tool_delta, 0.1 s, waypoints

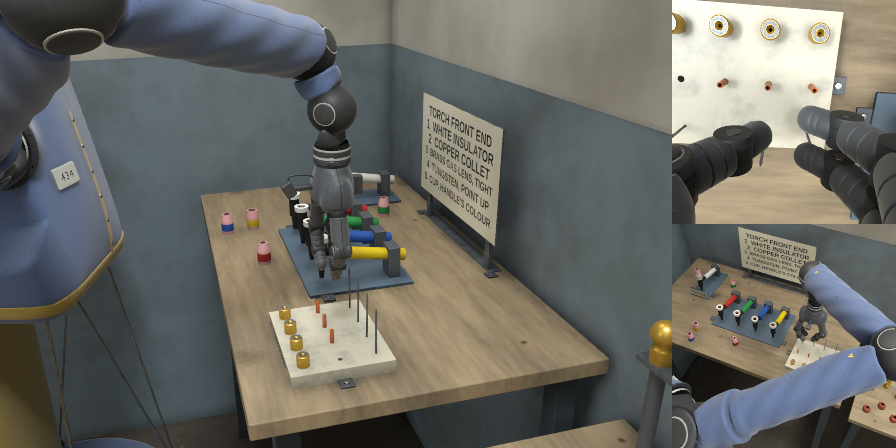R -17 476 1010, -2 100 3, -26 -3 97, 17, tips 0 -21 176, 15 19 178, -15 19 178. Base. Camera 611, -1 37 93, 100 2 0

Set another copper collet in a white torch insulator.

R509441526500502500500t500501500i500500500m500499500 B500500500
